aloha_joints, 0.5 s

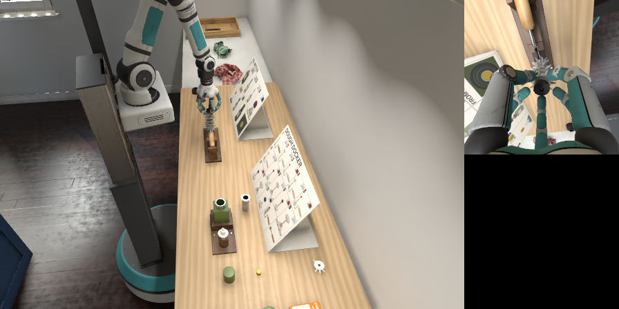R joints -22 24 140 1 17 -77, 368 127 160, 0 0 -100, -14 99 0, 42, tips 0 -29 146, 28 -9 147, 17 23 146, -17 24 147, -28 -9 147. Torso joints 872. Base. Camera 41 -1176 1059, 24 70 -67, 94 -34 -2
[-0.385, 0.411, 2.436, 0.009, 0.293, -1.337, 0.27, 0.000, -0.029, 0.146, 0.028, -0.009, 0.147, 0.017, 0.023, 0.146, -0.017, 0.024, 0.147, -0.028, -0.009, 0.147, 0.872, 0.000, 0.000, 0.000]

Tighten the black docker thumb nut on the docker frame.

[-0.386, 0.412, 2.436, 0.017, 0.292, -2.386, 0.23, 0.000, -0.028, 0.147, 0.025, -0.008, 0.146, 0.016, 0.021, 0.146, -0.015, 0.021, 0.146, -0.025, -0.008, 0.146, 0.872, 0.000, 0.000, 0.000]
